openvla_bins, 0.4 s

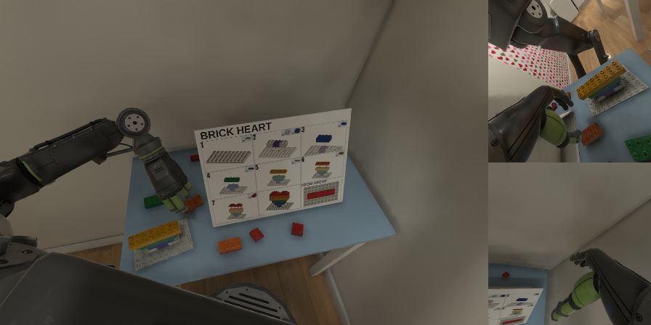R 249 -295 345, 0 60 80, 25 -77 58, 96, tips 15 -12 123, 21 106 124, 4 106 125, -13 107 122, -28 104 102. L -182 96 596, 16 52 84, -47 -71 53, 50, tips 15 -14 125, 24 -79 125, 6 -79 126, -10 -40 66, -22 -39 60. Base. Camera 650, 0 -59 -80

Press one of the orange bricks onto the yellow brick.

128 128 128 128 128 128 255 128 128 128 128 128 128 128 128 128 128 128 128 128 128 128 138 134 176 132 130 119 132 128 128 128 128 128 128 128 128 128 128 128 128 128 128 128 128 128 128
